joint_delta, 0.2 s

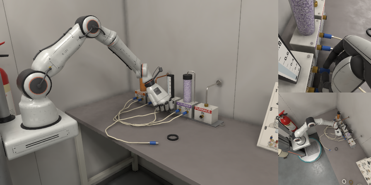R joints 0 46 90 145 -43 -23, 768 -91 33, 44 17 -88, -15 -95 -26, 0, tips 21 51 154, 26 80 156, 9 64 89, -14 61 79, -31 60 72. Torso joints 506. Base. Camera -185 -1019 549, 60 75 -29, 77 -64 -5

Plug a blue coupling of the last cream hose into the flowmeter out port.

R501507484511494491500t507527485i505476484m500500500r500500500l501500500 B500500500
